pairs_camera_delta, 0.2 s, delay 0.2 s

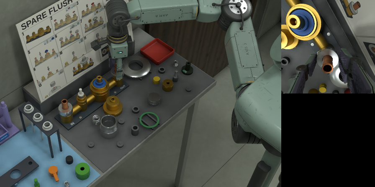R -80 -84 1602, -4 64 76, -22 -75 62, 47. Camera 1246, 4 -65 -76

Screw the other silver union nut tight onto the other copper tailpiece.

position x=+0 y=+0 z=+0 rotation rx=+1.9 ry=-31.9 rz=-38.2 grip=+11
